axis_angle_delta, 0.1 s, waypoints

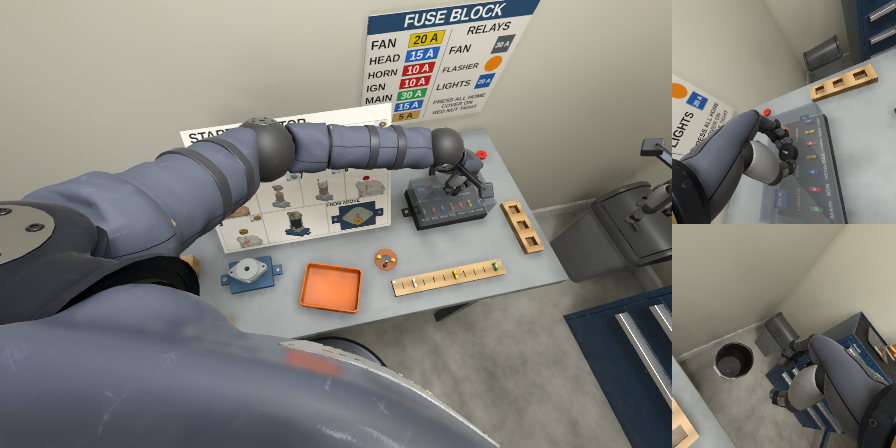R 635 -431 159, -1 0 -100, 84 -54 -1, 38, tips 15 20 124, 24 73 125, 6 73 125, -10 40 66, -21 39 60. L 601 -79 90, 1 -1 -100, -84 54 -1, 21, tips 15 -29 124, 24 -64 125, 6 -64 125, -10 -43 56, -22 -42 51. Base. Head 23 63. Camera 109 24 708, 42 18 -89, 39 -92 0

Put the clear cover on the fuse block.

right position: 0.0 0.0 0.0; rotation: -0.92 0.20 0.34 0.6; gripper: 3.8; thumb: 0.1 0.0 0.0; index: 0.0 0.0 0.0; middle: 0.0 -0.1 0.0; ring: 0.0 0.0 0.0; little: 0.0 0.0 0.0
left position: 0.0 0.0 -0.7; rotation: -0.05 -0.69 -0.72 0.1; gripper: 0.7; thumb: 0.3 -2.3 -0.8; index: -0.2 1.3 -0.4; middle: -0.1 1.2 -0.5; ring: 0.0 0.0 0.0; little: 0.1 0.0 0.0
base: 0.0 0.0 0.0
head: -0.9 -0.7
